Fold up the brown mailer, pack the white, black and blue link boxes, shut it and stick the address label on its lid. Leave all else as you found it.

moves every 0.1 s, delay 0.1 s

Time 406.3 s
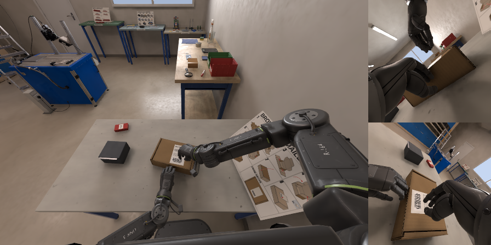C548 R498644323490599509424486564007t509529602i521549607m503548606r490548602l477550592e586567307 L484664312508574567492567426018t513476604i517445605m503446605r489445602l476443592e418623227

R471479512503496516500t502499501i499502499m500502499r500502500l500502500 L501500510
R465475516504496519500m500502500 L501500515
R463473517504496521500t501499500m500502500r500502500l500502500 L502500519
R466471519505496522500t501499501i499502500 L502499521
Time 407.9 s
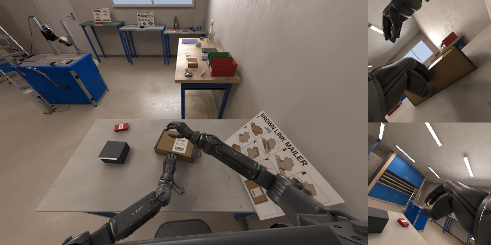C547 R481616343416548524463416539017t512524604i517554606m503554605r490555602l477556592e583612277 L486663329508574567492567426018t513476604i517445605m503444606r489445602l476443592e423625239

hold
hold
R517504491505503507500t500499500i500501500m500501500r500501500l500501500 L517500496
R534510483509507513500t500498500i500502500m500502500r500502500l500502500 L531500494
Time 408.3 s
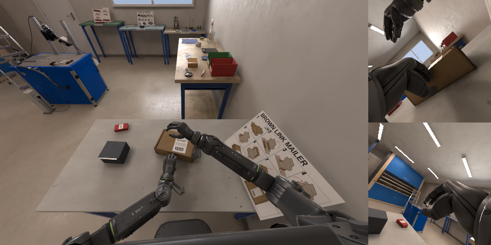C548 R481616343416548525464415539017t512524604i517554606m503555605r490555602l477556592e582613275 L486663329508574567492567426018t513476604i517445605m503445605r489445602l476443592e423625238

R549517473512512516500e481537416 L532500499
R555519468513516516500t500498500i500502500m500502500r500502500l500502500 L521499506
R555520463513519513500l500502500 L510499512
R552518461512521510500t500498500i500502500m500502500r500502500 L504499515
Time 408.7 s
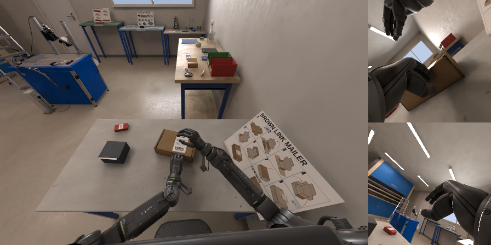C548 R494620337413531538480407532021t512522604i517556606m503557605r490557602l477558592e578623254 L494663329507574567492567427018t513476604i517445605m503446605r489445602l476443592e430627239

R550515459511523507500l499502500 L502500516
R550512458510524506500t500498500i500502500 L502499515
R550508456510525503500t500498500m500501500r500501500l500502500 L499498506
R546505457509524501500e488485438 L497496496m501498501
